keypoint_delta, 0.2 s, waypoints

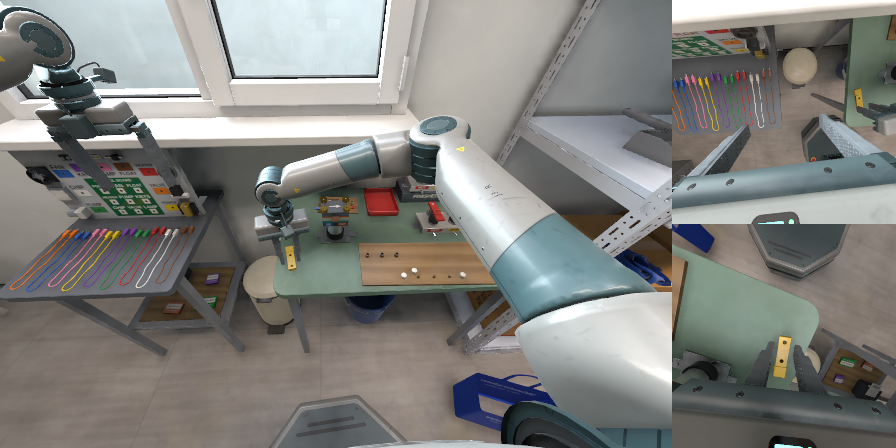R -137 550 406, 0 100 0, -96 0 -27, 36. L -458 300 437, 0 100 0, 99 0 12, 128. Base. Camera 593, 0 71 71, 100 0 0

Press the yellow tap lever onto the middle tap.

R500527500500500499500500500 L500500500 B500500500
